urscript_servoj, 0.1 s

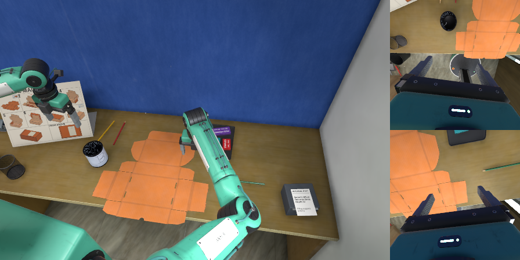R joints 53 23 -53 78 52 -100 32, 671 -168 189, 1 -1 -100, 15 -99 1, 110. L joints 89 58 -81 114 93 -98 56, 521 286 405, 0 0 -100, 0 -100 0, 110. Torso joints 753. Base. Camera 57 -398 1094, 61 23 -76, 32 -95 -4
servoj([0.9284, 0.4046, -0.9285, 1.3666, 0.9015, -1.7459, 0.5506]) # right
rq_move(0) # right
servoj([1.5609, 1.0172, -1.4124, 1.9981, 1.6274, -1.7080, 0.9848]) # left
rq_move(0) # left
set_torso([0.753])
set_base([0.000, 0.000, 0.0000])

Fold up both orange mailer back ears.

servoj([0.9103, 0.3993, -0.9366, 1.3430, 0.8874, -1.7148, 0.5392]) # right
rq_move(93) # right
servoj([1.4950, 0.9782, -1.4526, 1.9723, 1.5354, -1.6626, 1.0075]) # left
rq_move(74) # left
